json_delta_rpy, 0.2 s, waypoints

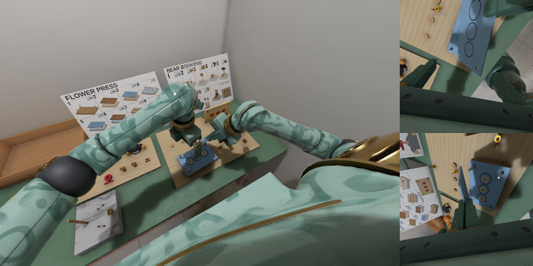R 377 -223 992, 44 35 -83, -79 -29 -54, 1. L 369 -115 1024, 0 0 -100, -97 -26 0, 110. Base. Camera 109 -35 1440, 54 -28 -79, -46 -89 0

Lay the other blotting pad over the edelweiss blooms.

{"right": {"position": {"x": -5.4, "y": 4.4, "z": -15.1}, "rotation": {"roll": 4.5, "pitch": -11.9, "yaw": 0.5}, "grip": 0.00}, "left": {"position": {"x": -0.1, "y": 0.0, "z": 0.1}}, "base": {"forward": 0.1, "left": 0.0, "turn_left": 0.0}}
